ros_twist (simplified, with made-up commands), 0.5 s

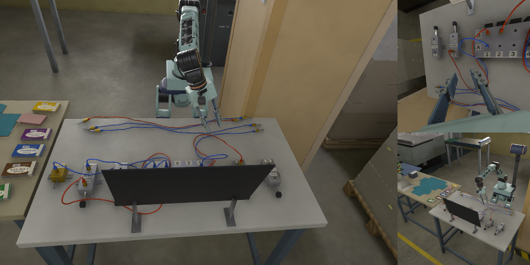R 639 63 1132, 11 39 -92, 26 -90 -35, 40. Base. Camera 1406 -138 1809, -72 14 -68, 11 99 9

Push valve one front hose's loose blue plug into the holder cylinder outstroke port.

twist: {linear: {x: -0.090, y: 0.127, z: 0.001}, angular: {x: 0.09, y: 0.53, z: -0.45}}
gripper: {position: 0.040}
cmd_vel: {linear: {x: 0.000, y: 0.000}, angular: {z: 0.000}}
